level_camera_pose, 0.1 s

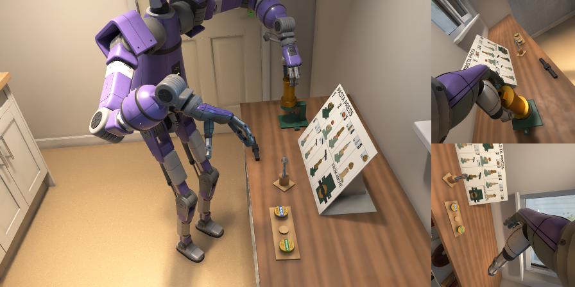R -24 643 805, 25 72 -65, 94 0 35, 96, tips 15 -12 123, 21 106 124, 4 106 125, -13 107 122. L 241 793 1433, 0 100 1, -23 -1 97, 63, tips 15 -8 124, 24 -86 125, 6 -86 125, -10 -40 66. Base. Camera 1014, -6 61 79, 100 9 0
R494661451525572435594500535096t500500500i500500500m500500500r500500500 L560698608500600501477499597063t500500500i500500500m500500500r500500500 B500500500

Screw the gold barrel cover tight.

L560698608500600500447500585063t500501500
